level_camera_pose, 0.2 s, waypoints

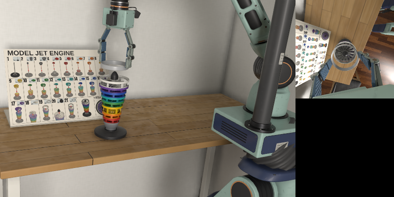R -92 258 1248, -1 100 1, 87 1 -50, 100. Base. Camera 1300, 3 30 95, 100 -10 0
R477564562499600501587501450100 B500500500

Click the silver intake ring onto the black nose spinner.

R477569562499600500586501449091
